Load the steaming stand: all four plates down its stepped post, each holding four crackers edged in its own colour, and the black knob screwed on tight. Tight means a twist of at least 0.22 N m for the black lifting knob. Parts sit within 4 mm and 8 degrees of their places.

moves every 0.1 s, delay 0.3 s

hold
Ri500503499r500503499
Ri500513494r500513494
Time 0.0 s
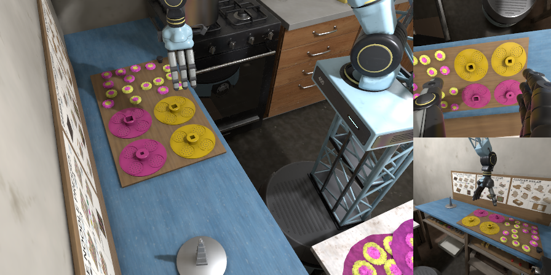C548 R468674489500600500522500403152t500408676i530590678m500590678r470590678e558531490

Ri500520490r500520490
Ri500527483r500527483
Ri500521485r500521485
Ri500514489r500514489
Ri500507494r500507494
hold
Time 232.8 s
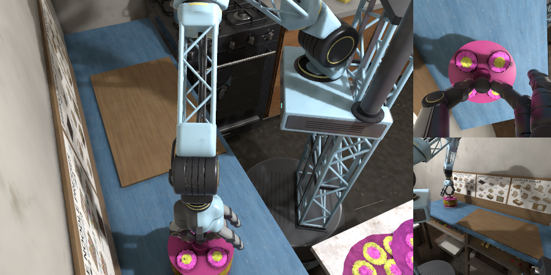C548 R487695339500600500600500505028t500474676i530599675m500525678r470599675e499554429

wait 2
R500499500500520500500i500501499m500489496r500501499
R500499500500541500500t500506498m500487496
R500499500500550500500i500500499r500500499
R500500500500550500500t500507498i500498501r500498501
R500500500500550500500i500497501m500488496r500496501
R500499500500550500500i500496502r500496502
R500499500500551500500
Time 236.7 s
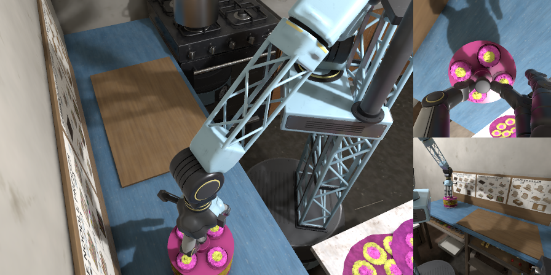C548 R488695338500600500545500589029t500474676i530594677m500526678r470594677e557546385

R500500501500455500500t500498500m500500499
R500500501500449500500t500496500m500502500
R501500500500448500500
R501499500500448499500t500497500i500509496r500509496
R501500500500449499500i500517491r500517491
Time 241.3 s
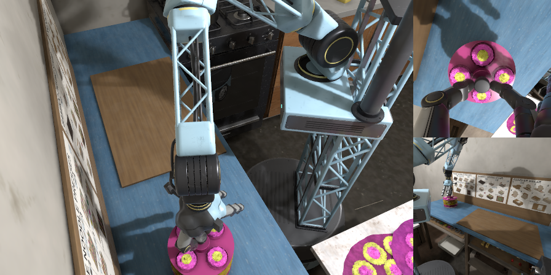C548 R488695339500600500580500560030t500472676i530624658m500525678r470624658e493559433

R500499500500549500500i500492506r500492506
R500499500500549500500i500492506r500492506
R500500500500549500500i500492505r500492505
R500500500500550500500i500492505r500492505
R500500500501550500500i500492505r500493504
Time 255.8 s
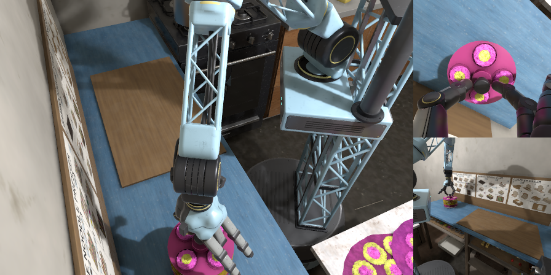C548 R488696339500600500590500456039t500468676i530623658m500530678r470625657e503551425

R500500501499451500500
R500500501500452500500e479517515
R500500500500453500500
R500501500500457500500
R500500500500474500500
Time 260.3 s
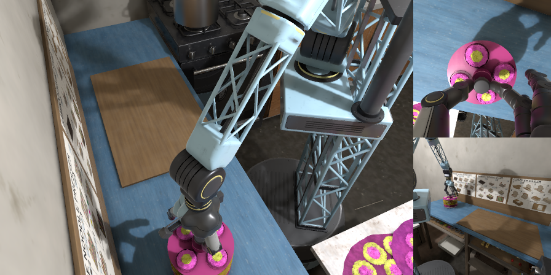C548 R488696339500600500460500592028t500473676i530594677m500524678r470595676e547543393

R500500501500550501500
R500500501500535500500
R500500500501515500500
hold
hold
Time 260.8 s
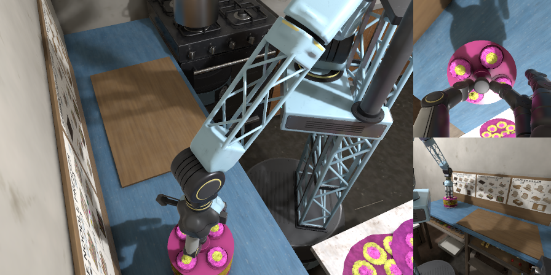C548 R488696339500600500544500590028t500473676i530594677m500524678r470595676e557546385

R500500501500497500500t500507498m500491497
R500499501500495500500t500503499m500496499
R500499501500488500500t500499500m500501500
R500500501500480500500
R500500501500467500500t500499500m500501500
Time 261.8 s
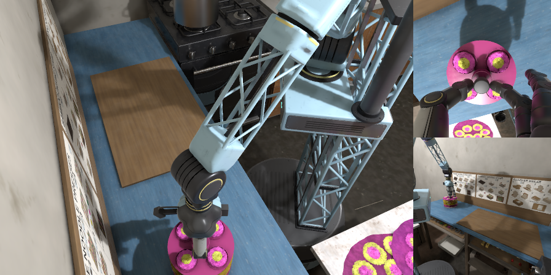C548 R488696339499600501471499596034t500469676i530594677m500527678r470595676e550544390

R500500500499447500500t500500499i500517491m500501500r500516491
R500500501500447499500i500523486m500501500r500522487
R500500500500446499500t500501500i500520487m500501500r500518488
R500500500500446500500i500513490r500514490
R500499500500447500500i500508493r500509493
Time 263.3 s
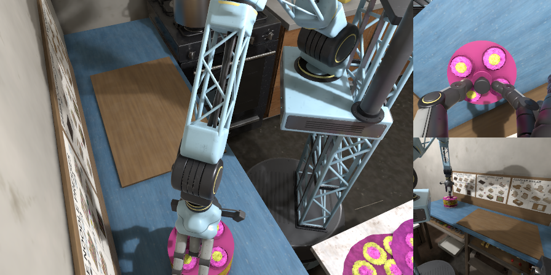C548 R488696339500600500505500400039t500468676i530625656m500530678r470622659e518545415

R500500501500449500500
R501500500500450500500
R501500500500450500500
R500500500500451500500
R500500501500451500500
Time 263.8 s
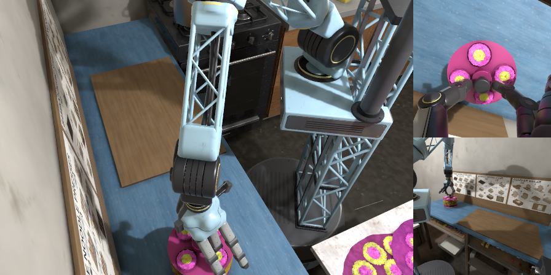C548 R488696339500600500583500445039t500468676i530625657m500530678r470622659e507550422

R500500501500451500500
R500500501500452500500e478517516
R500500500500453499500
R500500500500453499500
R500500500500462500500
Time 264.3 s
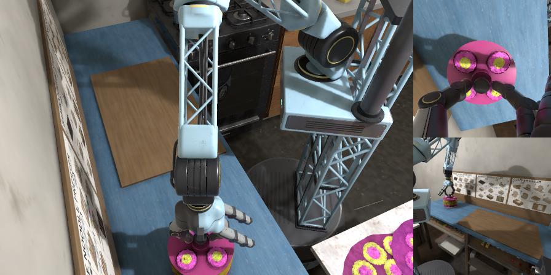C548 R488696339500600501595500530039t500468676i530625657m500530678r470622659e496557430

R500500500500480500500
R501500500
hold
hold
Rt500504500m500497500r500503498
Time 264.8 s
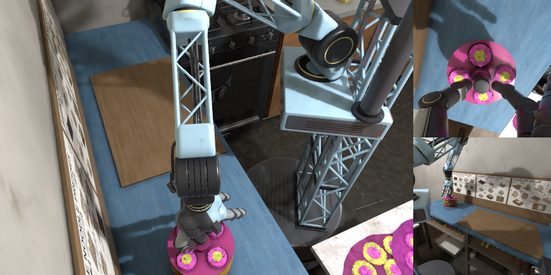C548 R488696339500600501573499568039t500468676i530625657m500530678r470622659e490562434

R500500500499501500500t500505500m500495500
Rt500505500
R500500501500502500500t500505500m500495500
R500500501500505500500t500501500m500499500
R500500500500510500500t500508497i500498501m500489496r500498502
R500500501500519500500t500516494i500495505m500477491r500493506
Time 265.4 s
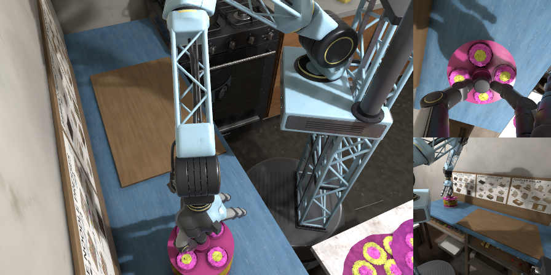C548 R488696339500600500574500567031t500471676i530625657m500526678r470624657e490562434

R500500500500527500500t500522491i500493506m500469486r500493506
R501499500500530500500t500521492i500492506r500492506
R501499501500529500500i500492506r500492506
R501499501501527500500i500492506m500470487r500492506
R500499501501525500500i500492505r500492505
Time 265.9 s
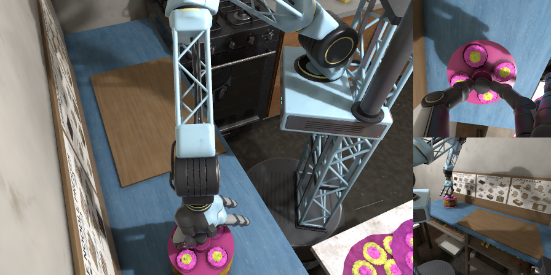C548 R488696339500600500591500541027t500474675i530619662m500524677r470618662e494558431

R500499501500524500500i500492505r500492505
R501499501500522500500i500492505r500492505
R501499501500521500500i500492505r500492505
R501499501500520500500i500492504r500492504
R501499501500518500500
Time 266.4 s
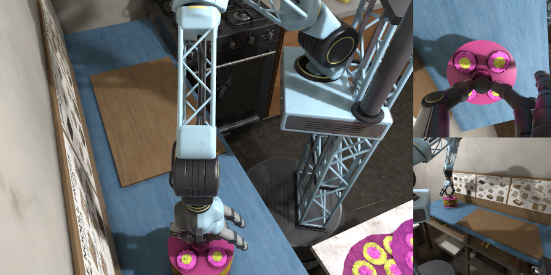C548 R488696339500600500600500491027t500474675i530605671m500524677r470605671e499554428

R501499501500517500500
R500499501500517500500i500496501r500497501
R501499501500517500500
R501499501500516500500
R501499501501516500500
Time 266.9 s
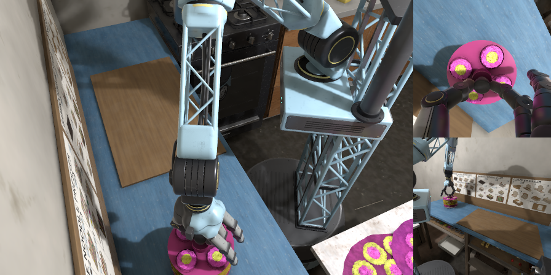C548 R488696339500600500591499458027t500474675i530596675m500524677r470596676e503552425

R501499501501516500500
R501499501500516500500
R501499501500517500500
R501499501500517500500
R501499501500516500500
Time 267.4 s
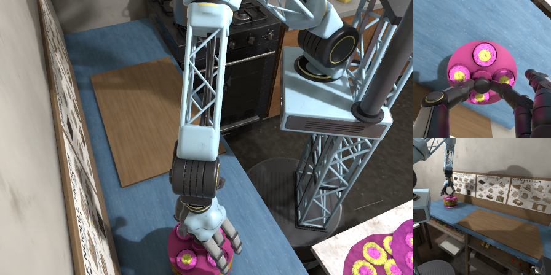C548 R488696339500600500576500435027t500474675i530594676m500524677r470595676e507550422

R501499501500516500500
R501499501500516500500
R501499501500517500500
R501499501500517500500
R501499501500516500500
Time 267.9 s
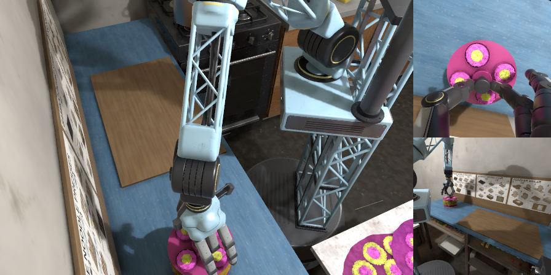C548 R488696339501600500551499414027t500474675i530594676m500524677r470595676e510548420

R501499501501516500500
R501499501501517500500
R501499501500517500500
R501499501500516500500
R501499501500516500500
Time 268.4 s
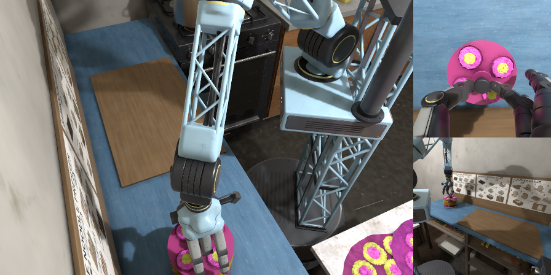C548 R488696339501600500525500403027t500474675i530594676m500524677r470595676e514546417

R501499501500516500500
R501499501500516500500
R501499501500517500500
R501499501501517500500
R501499501501516500500
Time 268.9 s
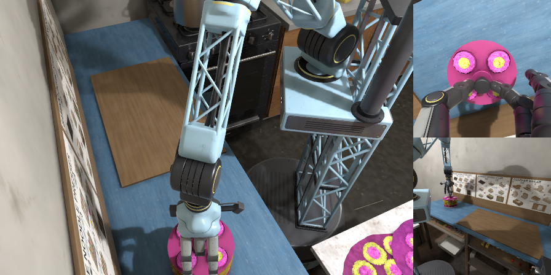C548 R488696339500600499492499400027t500474675i530594676m500524677r470595676e517545415

R501499501500516500500
R501499501500517500500
R501499501500517500500
R501499500500516500500
R501499501500516500500
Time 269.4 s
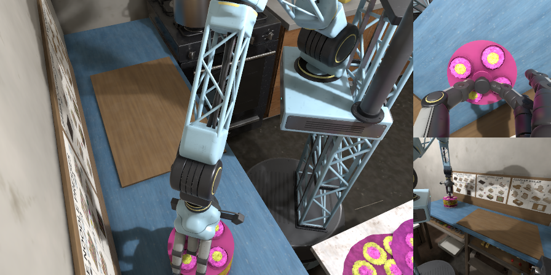C548 R488696339500600499465499406027t500474675i530594676m500524677r470595676e521544412

R501499500500516500500
R501499500501517500500
R501499500501517500500
R501499501500516500500
R501499501500516500500
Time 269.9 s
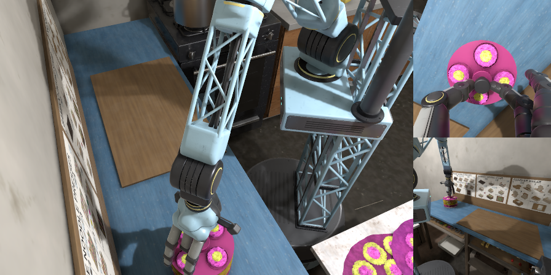C548 R488696339500600499436500423027t500474675i530594676m500524677r470595676e525543409

R501499501500517500500
R501499500500517500500
R501499500500517500500
R501499500500516500500
R501499500500517500500
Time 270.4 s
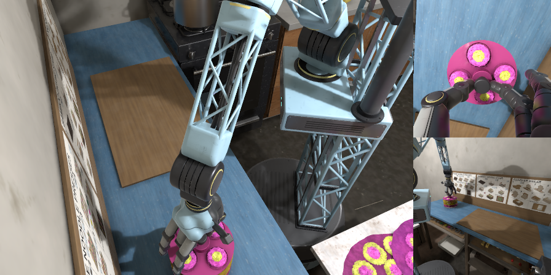C548 R488696339500600499416499446027t500474675i530594676m500524677r470595676e528542407

R501499500500517500500
R500499500500517500500
R501498500500516500500
R500498500500513500500
R500500500500499500500
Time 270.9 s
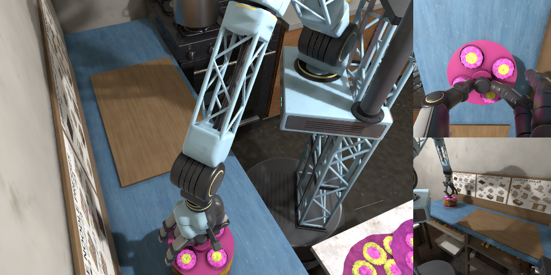C548 R488696339500600499404499473027t500474675i530594676m500524677r470595676e532542404

hold
hold
hold
hold
R500499500500505500500
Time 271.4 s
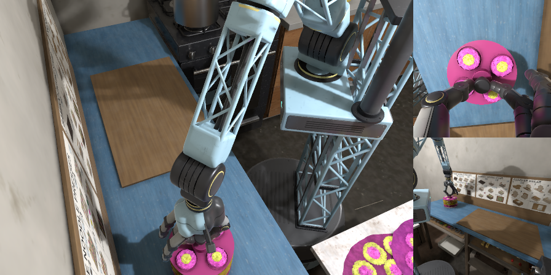C548 R488696339499600499403499477027t500474675i530594676m500524677r470595676e532542404

R500499500500509500500
R500499500500507500500
hold
hold
Rt500516494m500476491
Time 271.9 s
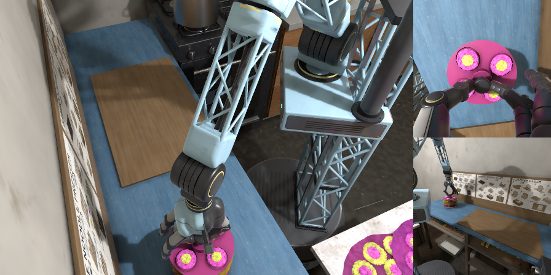C548 R488696339499600500401499485027t500474675i530594676m500524677r470595676e533542403

R500499500500500500500t500505499m500492498
Rt500499500m500500501
R500499500500499500500m500501500
hold
R500498501t500500499m500500499
R500493501t500497499i500504498m500502499r500504498
R500485501t500493500i500512494m500507500r500512494
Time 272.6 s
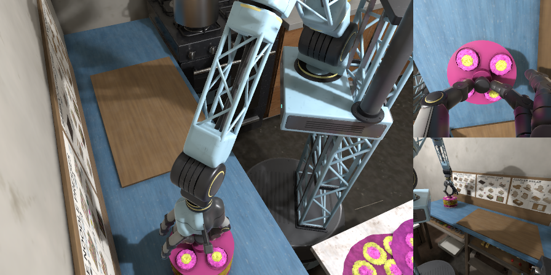C548 R488696339499600500401499483031t500472676i530594676m500526678r470595676e533542403

R501475501t500489500i500516491m500510500r500520489
R502466502t500488501i500520488m500512501r500520488
R506459507t500488500m500512500r500516489
R511456515t500488500i500510493m500512500r500510492
R518459523t500491500i500508494m500509500
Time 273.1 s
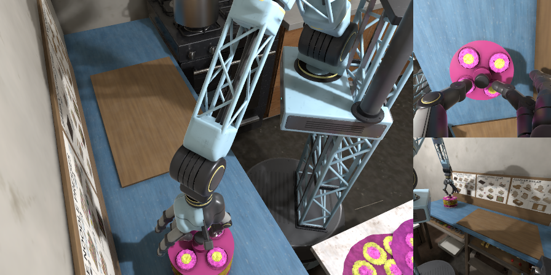C548 R488686339499600499401499484050t500462676i530610667m500536678r470614666e536537408

R522465529i500507495r500504496
R525471534r500502498
R527475536r500502498
R525480534t500499500r500504496
R521484528
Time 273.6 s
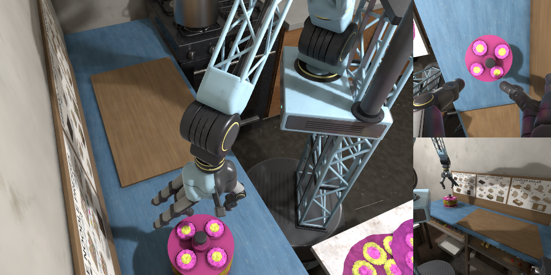C548 R497667351499600499401498484074t500451676i530625657m500548678r470622659e549523424

R515489520i500502498
R510493513
R505497507
hold
hold
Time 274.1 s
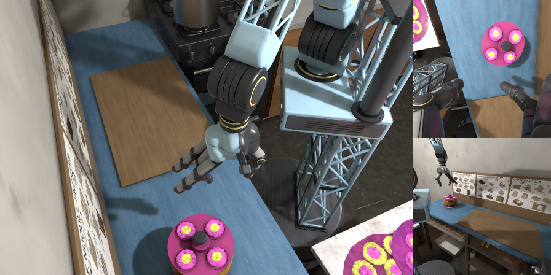C548 R507659364499600499401499484074t500450676i530623658m500548678r470622659e560516437

hold
R500499500
hold
hold
hold
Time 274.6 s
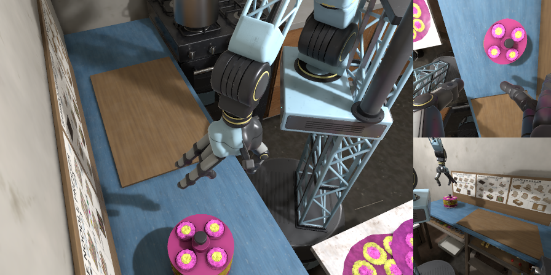C548 R507659365499600500401499484074t500450676i530623659m500548678r470622659e560516437

hold
hold
hold
hold
hold
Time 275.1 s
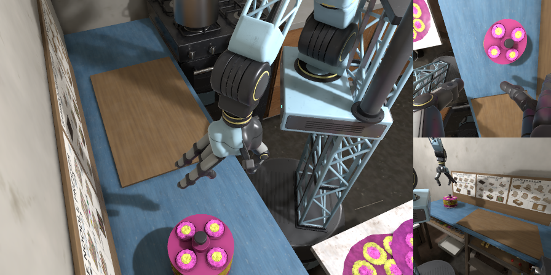C548 R507659365499600500401499484074t500450676i530623659m500548678r470622659e560516437

hold
hold
hold
hold
hold
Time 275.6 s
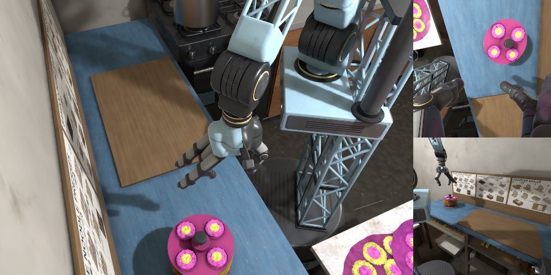C548 R507659365499600500401499484074t500450676i530623659m500548678r470622659e560516437

done
